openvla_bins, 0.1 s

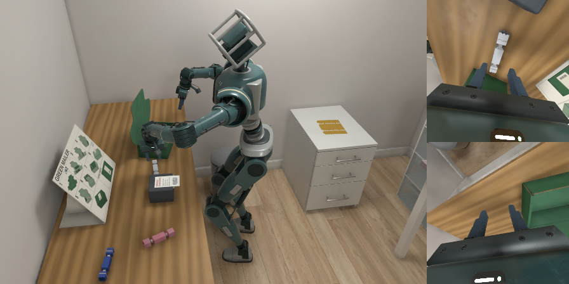R -194 -220 2043, -23 79 57, -11 56 -82, 47. L -298 78 1699, -6 66 75, -97 15 -21, 46. Base. Camera 1119, -1 -83 -56

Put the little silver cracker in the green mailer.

128 128 128 128 128 128 109 128 131 128 129 129 129 113 128 128 128
